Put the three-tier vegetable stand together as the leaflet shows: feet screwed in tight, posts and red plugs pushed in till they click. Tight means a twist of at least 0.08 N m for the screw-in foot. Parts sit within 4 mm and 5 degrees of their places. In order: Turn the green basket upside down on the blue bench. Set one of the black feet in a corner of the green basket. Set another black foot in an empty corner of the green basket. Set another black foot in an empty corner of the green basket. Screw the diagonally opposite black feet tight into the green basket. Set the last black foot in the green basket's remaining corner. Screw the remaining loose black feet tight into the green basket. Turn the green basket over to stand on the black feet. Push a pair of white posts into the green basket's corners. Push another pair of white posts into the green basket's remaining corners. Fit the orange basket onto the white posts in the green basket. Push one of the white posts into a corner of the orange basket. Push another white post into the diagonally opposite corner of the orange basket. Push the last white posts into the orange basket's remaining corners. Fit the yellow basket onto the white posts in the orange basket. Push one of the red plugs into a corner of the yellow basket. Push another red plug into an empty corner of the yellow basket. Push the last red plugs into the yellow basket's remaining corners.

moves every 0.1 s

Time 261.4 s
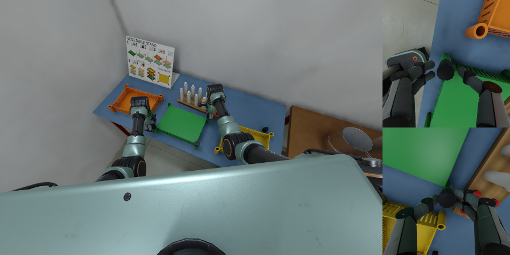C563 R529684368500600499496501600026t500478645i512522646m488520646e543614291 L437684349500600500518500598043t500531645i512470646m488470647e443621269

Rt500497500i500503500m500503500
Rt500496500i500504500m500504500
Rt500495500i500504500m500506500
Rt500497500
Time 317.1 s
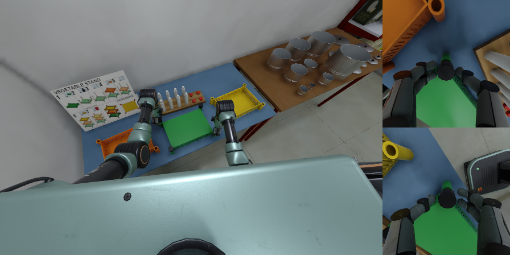C563 R538684343500600500485500401040t500471645i512528647m488528646e548626264 L445683360500600500523500597033t500525646i512475647m488475647e446613281

Rt500512500i500488500 Lt500496499i500504499m500504499
Rt500508500i500493500m500493500 Lt500499500i500503500m500503500
Rt500502499i500499499m500499499 L500499499t500499500
Rt500506497i500496498m500496498 Lt500494499i500505499m500505499
Rt500509496i500493497m500493497 Lt500490497i500508498m500508498
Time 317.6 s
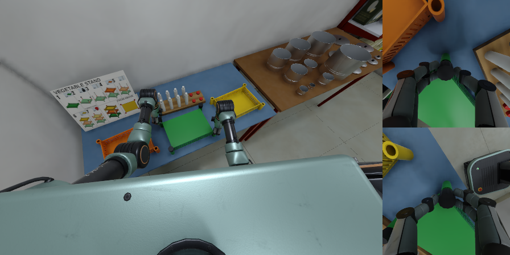C563 R538684343500600500485500401026t500478645i512521646m488521646e548626264 L445683360500600500523500597026t500522646i512479647m488479647e446613281

Lt500488496i500509497m500509497
Rt500510497i500492498m500492498 L500499499
Li500509497m500509497
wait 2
R500498499500523500500 L500499499500523500500
R501499499500546499500 L501499499500546500500
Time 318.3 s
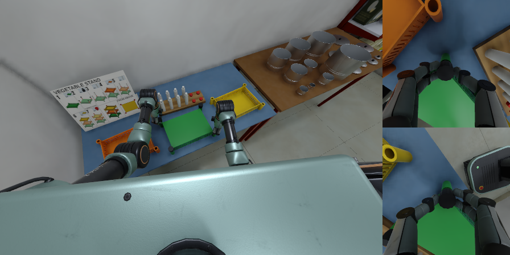C563 R538684343500600500471500404024t500479645i512521646m488520646e548626264 L445683360500600500537500593023t500521645i512480646m488480646e446613281

R501499499500553499500 L501499498501553500500
R500499499501554500500 L500499498501554500500
R500499498501555500500 L500499498500555500500
R500499498500555500500 L501499498500555500500
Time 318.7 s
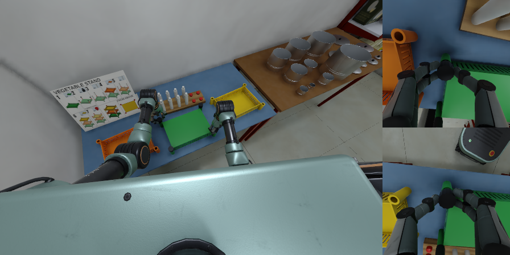C563 R538684343500600500411500454024t500479645i512521646m488520646e548626263 L446684360500600500592500539023t500521645i512480646m488480646e446613281

R500499498500555500500 L501499498500556500500
R500499499500554500500 L500499498500554500500
R500499498500554500500 L500499498500553500500
R500499498500555500500 L500499498500554500500
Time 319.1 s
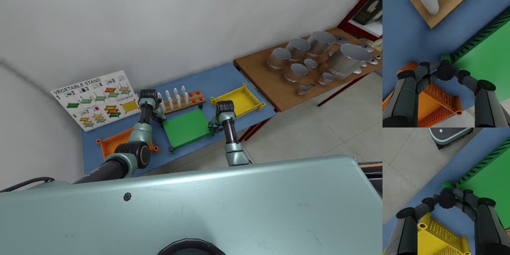C563 R538684342500600500406500535024t500479645i512520646m488520646e548626263 L446684360500600500591500458023t500521645i512480646m488480646e447613281

R499499498500554500500 L500499498500554500500
R499499499500554500500 L499499498500555500500
R499499499500555500500 L499499498500556500500
R499499499500555500500 L499499498500555500500
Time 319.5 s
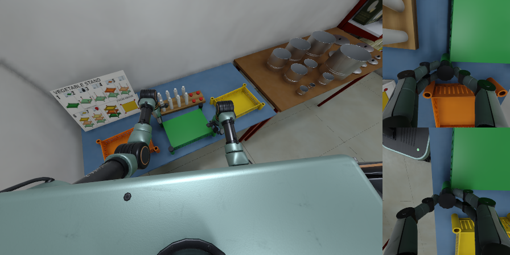C563 R538684342500600499461501592024t500479645i512520646m488520646e547626263 L445684360500600500530500405023t500521645i512480646m488480646e447613281

R499499499501554500500 L499499499500554500500
R499499499501555500500 L499499499500555500500
R499499499500556500500 L499499499500556500500
R499499499500556500500 L499499499500555500500
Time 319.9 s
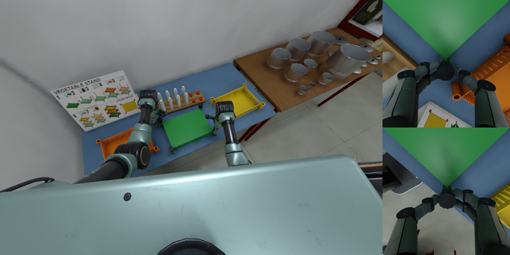C563 R538684342500600500541500591024t500479645i512520646m488520646e547626263 L445684360500600500452500412023t500521645i512480646m488480646e446614281

R499499500500555500500 L500499500500555500500
R499499500500554500500 L500499500500554500500
R500499500500554500500 L500499500500554500500
R500499500500554500500 L500499500500554500500
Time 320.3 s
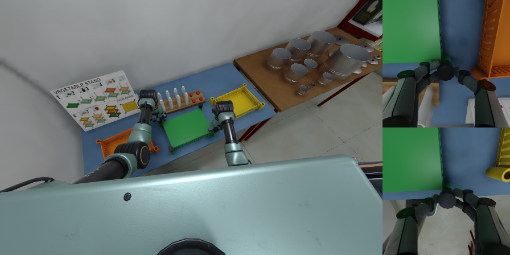C563 R538684342500600500595500532024t500479645i512520646m488520646e547626263 L445684360500600500403500476023t500521645i512480646m488480646e446613281

R500499500500555500500 L500499500500555500500
R500499500500555500500 L500499500500555500500
R500499500500555500500 L500499500500555500500
R500499500500555500500 L500499500500555500500
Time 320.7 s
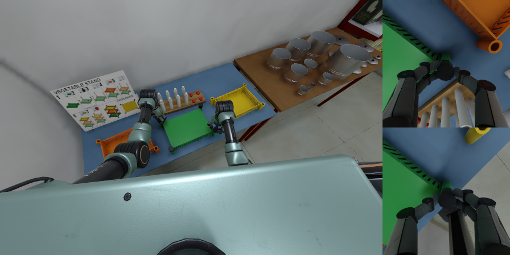C563 R538684343500600500592500461024t500479645i512520646m488520646e547626264 L445684360500600500411500546023t500521645i512480646m488480646e446613281

R500499500500555500500 L500499499500555500500
R501499500500551500500t500507498i500494499m500495499 L501499499500551500500t500492497i500506498m500506498
R501499499500532499500t500503499i500498499m500498499 L501499499500532500500t500497499i500502499m500502499
Rt500499500i500501500m500501500 Lt500501500i500499500m500499500
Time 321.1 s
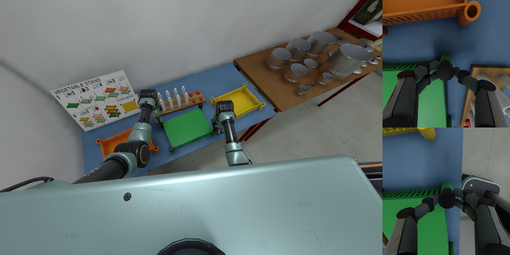C563 R538684343499600500541500409025t500479645i512521646m488521646e547626264 L445684360500600500467500594024t500521645i512480646m488480646e446613282

R500499499500502500500t500498500i500502500m500502500 L500499499501502500500t500502500i500498500m500498500
Rt500497500i500503500m500503500 Lt500503500i500497500m500497500
Rt500496500i500504500m500504500 Lt500504500i500496500m500496500
Rt500496500i500504500m500504500 Lt500505500i500495500m500495500
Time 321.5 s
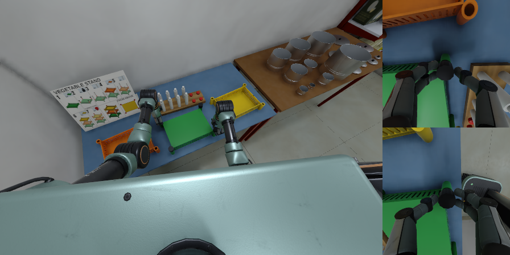C563 R538684343500600500536500407030t500476645i512523646m488523646e547626264 L445684361500600501472499596029t500524645i512477646m488478646e446613281

Rt500497500
Rt500498500i500502500 Li500498500
hold
R500499499500496500500 L500499499500496500500
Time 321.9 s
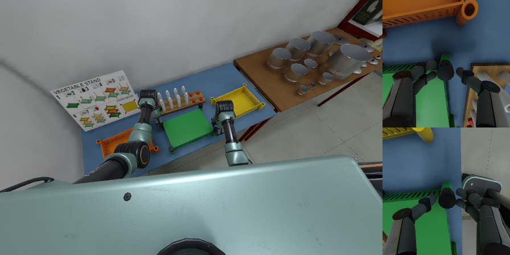C563 R538684343500600500537500407037t500472645i512527647m488526646e547626264 L445684360500600500471499596038t500528645i512473647m488473647e446613281

R499499498500477500500 L500499499500477500500
R499499498501457500500 L499499499500457500500
R499499498501447500500 L499498498500448500500
R500499499500446500500 L499498498500446500500
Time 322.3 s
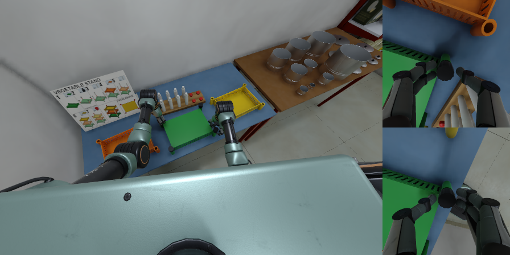C563 R538684343500600500572500431037t500472645i512527647m488526646e547626263 L445684360500600500434500575038t500528645i512473647m488473647e446613281

R500499499500445500500 L500499498500445500500
R500499499500446500500 L500499498500446500500
R500499498500446500500 L500499498500445500500
R500499498500445500500 L500499498500445500500
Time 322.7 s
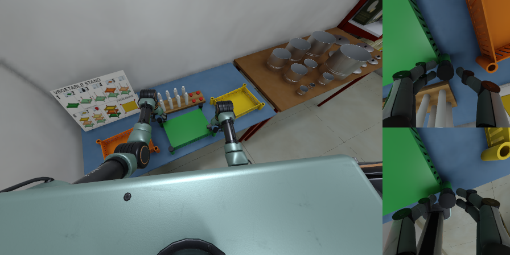C563 R537684342500600500599500516038t500472645i512527647m488526646e547626263 L445684360500600500400500492038t500528645i512473647m488473647e446613281

R500499498500445500500 L500499498500445500500
R501499498500446500500 L500499498500446500500
R501499498500445500500 L501499498500445500500
R501499499500445500500 L501499498501446500500
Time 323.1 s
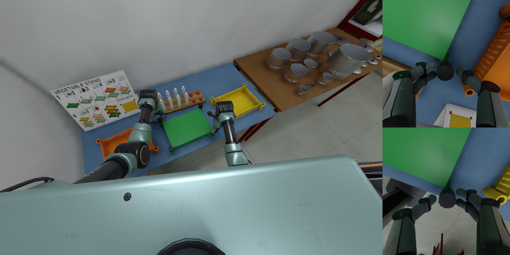C563 R538684342500600500563500577038t500472645i512527647m488526646e547626263 L445684360500600499430499428038t500528645i512473647m488473647e446613281

R501499499500445500500 L501499499501445500500
R501499499500445500500 L501499499500445500500
R501499499500446500500 L501499499500446500500
R501499499500446500500 L501499499500446500500
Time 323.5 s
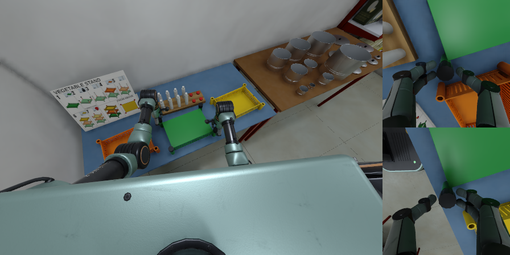C563 R538684342500600500476500597038t500472645i512527647m488526646e547626263 L445684360500600500516500401038t500528645i512473647m488473647e447613281

R501499499500446500500 L501499499500445500500
R500499500500446500500 L500499499500446500500
R500499500500445500500 L500499499500446500500
R500499500500445500500 L500499500501445500500
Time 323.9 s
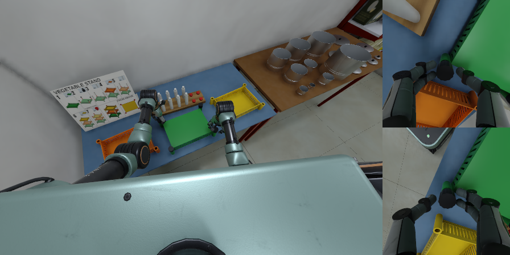C563 R538684342500600500413500549038t500472645i512527647m488526646e548626263 L446684360500600499583499444038t500528645i512473647m488473647e446613281

R500499500500445500500 L501499500501445500500
R500499500500445500500 L501499500500445500500
R500499500500446500500 L500498500500446500500
R500499500500445500500 L499498500500444500500
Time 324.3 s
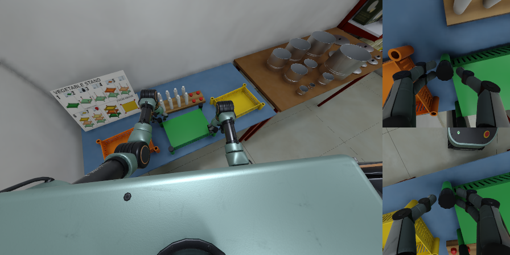C563 R538684342500600500402500479038t500472645i512527647m488526646e548626263 L446684360500600500599500513038t500528645i512473647m488473647e447613281

R500499500500446500500 L499499500500445500500
R499499500500446500500t500504500i500496500m500496500 L499499500500446500500t500496500i500504500m500504500
R499499500500445500500t500511500i500489500m500489500 L499499499500446500500t500489500i500511500m500511500
R499499499500448500500t500503499i500497499m500498499 L500499499500449500500t500497499i500503499m500502499
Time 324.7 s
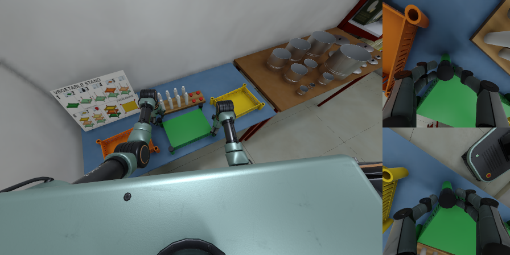C563 R538684343500600500458500409030t500476646i512523647m488523646e548626264 L445684360500600500549500587030t500524645i512477647m488477647e446613281

R499499499500468500500t500502500i500498500m500498500 L500499499500468500500t500498500i500502500m500502500
Rt500503499i500498499m500498499 Lt500498500i500502500m500502500
R500499499t500508498i500494499m500494499 Lt500493498i500506499m500506499
Rt500511497i500491498m500492498 Lt500489497i500509498m500508498
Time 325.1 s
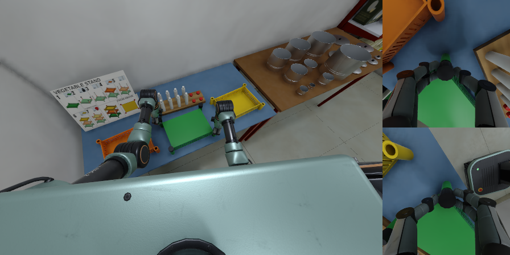C563 R538684343500600500485500401025t500479645i512521646m488521646e547626264 L445684360500600500523500597025t500521645i512479647m488479647e446613282

R500499499500504500500t500511497i500491498m500492498 L500499499500504500500t500489496i500509497m500508497
R501499499500523500500 L500499499500523500500m500508498
R501499499501543500500 L501499499500543500500
R501499498501553500500t500508497i500493498m500494498 L501499499501553500500
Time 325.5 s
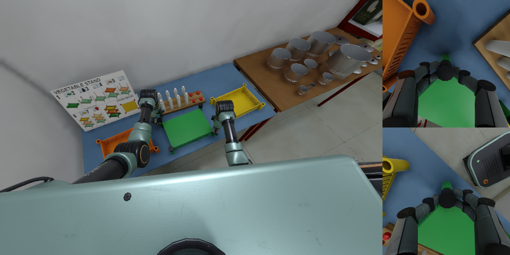C563 R538684343500600500454500411023t500480645i512520647m488520646e548626264 L446684360500600500553500585023t500520645i512480646m488480646e446613282

R501499498500555500500t500509497i500492498m500493498 L501499498501555500500
R501499498500554500500t500510496m500492498 L500499498500554500500
R500499499500555500500 L500499498500555500500
R500499498500555500500i500492497 L500499498500555500500
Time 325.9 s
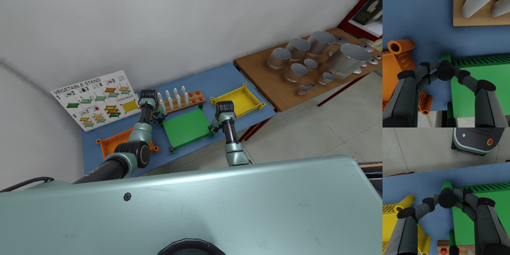C563 R538684343500600500407500464023t500480645i512520647m488520646e548626263 L446684360500600500596500528023t500520645i512480646m488480646e446613281

R500499498500554500500 L500499498500554500500
R500499498500554500500 L500499498500554500500
R500499499500555500500 L500499498500555500500
R499499499500554500500 L499499498500554500500
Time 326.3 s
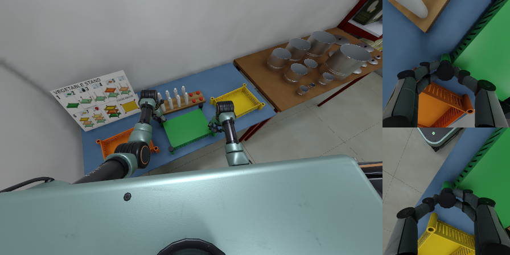C563 R538684342500600500415500553023t500480645i512520646m488520646e548626263 L446684360500600500580500440023t500520645i512480646m488480646e447613281

R499499498500554500500 L499499498500554500500
R499499498500554500500 L499499498500554500500
R499499499500556500500 L499499498500556500500
R499499499500556500500 L499499498500556500500
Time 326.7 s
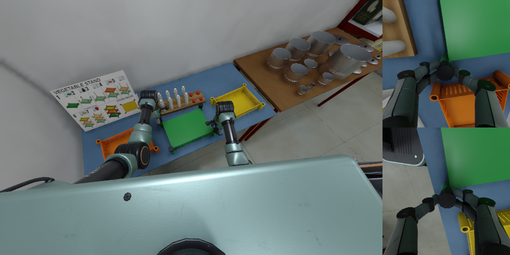C563 R538685342500600499480501598023t500480645i512520646m488519646e548626263 L445685360500600500511500401023t500520645i512480646m488480646e447613281

R499499499500555500500 L499499499500555500500
R499499499500554500500 L500499499500554500500
R499499499500554500500 L500499500500554500500
R499499500500555500500 L500499500499555500500
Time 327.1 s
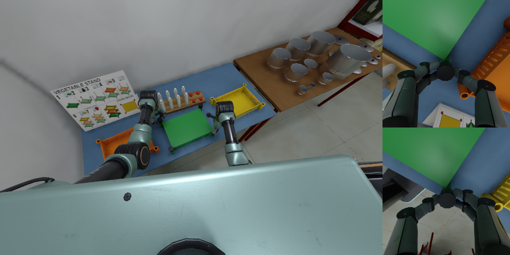C563 R538685342500600499551501586023t500480645i512520646m488520646e547626263 L445685360500600500442500418023t500520645i512480646m488480646e446614281

R499499500500554500500 L500499500499554500500
R499499500500555500500 L500499500500555500500
R499499500500554500500 L500499499500554500500
R500499500500555500500 L500499499500555500500
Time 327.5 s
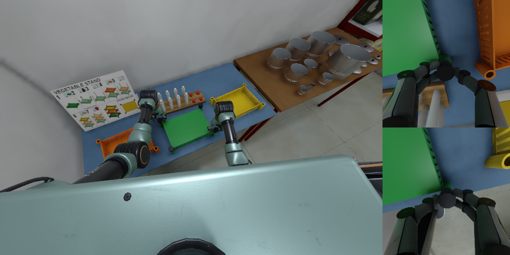C563 R537685342499600500599501511023t500480645i512520646m488520646e547626263 L445685360500600500400500497023t500520645i512480646m488481646e446613281

R500499500500554499500 L500499500500554500500
R500499500500554499500 L500499500500554500500
R500499500500555500500 L500499500500555500500
R501499500501556500500 L501499499500556500500
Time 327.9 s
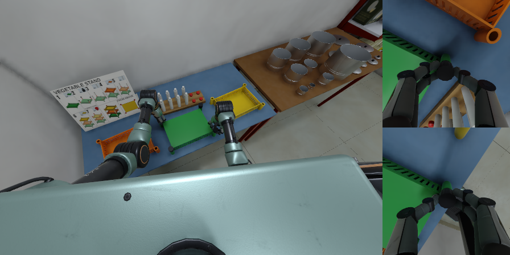C563 R537685343500600500576500435023t500480645i512520646m488520646e547626264 L445685360500600500430500571023t500520645i512480646m488481646e446613282

R501499500501550500500t500508497i500494498m500494498 L501499499500550500500t500492497i500506498m500506498
R501499499500532500500t500503499i500498499m500498499 L500499499500532500500t500497499i500502499m500502499
R500499499500512500500t500499500i500501500m500501500 L500499499500512500500t500501500i500499500m500499500
R500499499t500498500i500502500m500502500 Lt500502500i500498500m500498500
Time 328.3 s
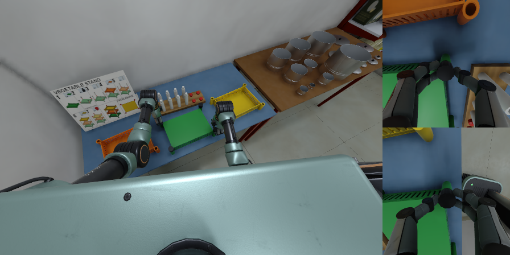C563 R538685343500600500537500407025t500479645i512521646m488520646e547626264 L445685360500600500471500596025t500521645i512479646m488480646e446613282

Rt500497500i500503500m500503500 Lt500503500i500497500m500497500
Rt500496500i500504500m500504500 Lt500504500i500496500m500496500
Rt500495500i500504500m500505500 Lt500505500i500495500m500495500
Ri500503500
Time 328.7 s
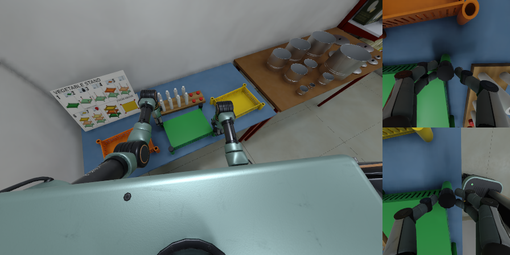C563 R538685343500600500536500407033t500474645i512525646m488524646e547626263 L445685360500600500471500596033t500526645i512475646m488476646e446613282

Ri500502500
hold
R500499499500496500500 L500498499501496500500
R500499499500477500500 L500498499501477500500
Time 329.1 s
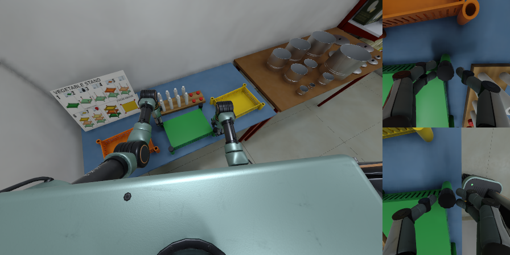C563 R538685343500600500539500408037t500472645i512526646m488527646e547626263 L445685360500600500469500595037t500528645i512473646m488473646e446613282

R499499499500457500500 L500499498500457500500
R499499499500448500500 L499499498500448500500
R499499498500445500500 L499499499500445500500
R500499498500444500500 L499499498500444500500
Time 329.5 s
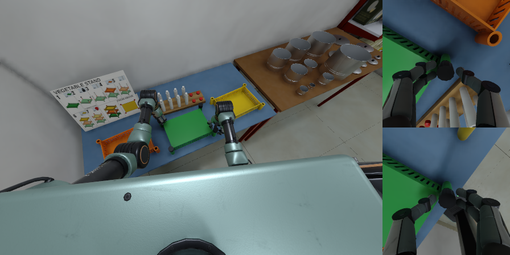C563 R537685343500600500590500457037t500472645i512527646m488527646e547626263 L445685360500600500414500550038t500528645i512473646m488473646e446613281

R500499498500446500500 L500499498500446500500
R500499498500445500500 L500499498500445500500
R500499498500446500500 L500499498500446500500
R501499499500445500500 L500499498500445500500
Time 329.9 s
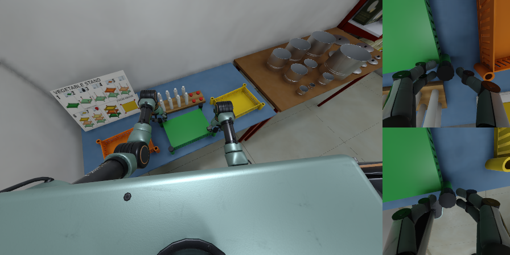C563 R537685342500600500597500526037t500472645i512527646m488527646e547626263 L445685360500600500402500482038t500528645i512473646m488473646e446613281

R501499499500445500500 L500499498500445500500
R501499499500446500500 L501499498500446500500
R501499498500446500500 L501499499501446500500
R501499498500446500500 L501499499501446500500
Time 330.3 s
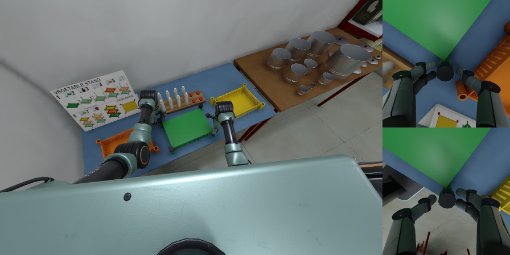C563 R538685342500600500537500593037t500472645i512527646m488527646e547626263 L445685360500600500456500410038t500528645i512473646m488473646e446613281

R501499499500445500500 L501499498500446500500
R501499499500446500500 L501499498500446500500
R501499499500445500500 L501499499500445500500
R500500500500445500500 L501499500500445500500
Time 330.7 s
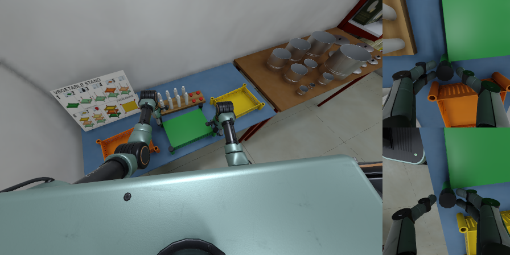C563 R538685342500600500456500590037t500472645i512527646m488527646e547626263 L445685359500600500536500407038t500528645i512473646m488473646e446613281

R500500500500446500500 L501498500500446500500
R500499500500446500500 L500498500500446500500
R501499500500446500500 L500499500501446500500
R500499500500445500500 L500499500501445500500
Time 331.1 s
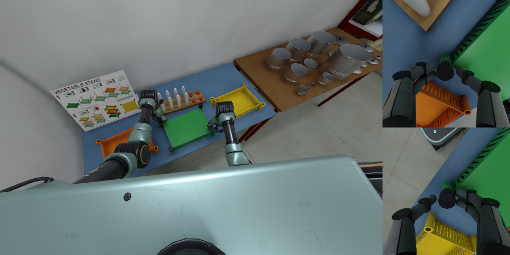C563 R538685342500600500405500530037t500472645i512527646m488527646e548626263 L446685360500600500593500462038t500528645i512473646m488473646e446613281

R500499500500445500500 L501499499500445500500
R500499500500446500500 L500499500500445500500
R500499500500446500500 L500499500500446500500
R499499500500446500500 L499499500500446500500
